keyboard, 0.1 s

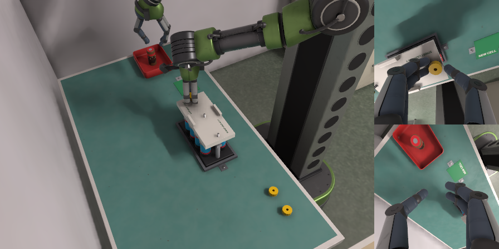R -149 657 932, 0 100 0, 99 0 -12, 34, tips 0 -26 145, 12 25 147, -12 25 147. L -28 723 731, 1 100 -1, 3 1 100, 28, tips 0 24 145, 12 -22 147, -12 -22 147. Base. Camera 1557, -4 76 64, 100 6 0

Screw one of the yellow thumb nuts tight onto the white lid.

R> x1 L> q10 x1
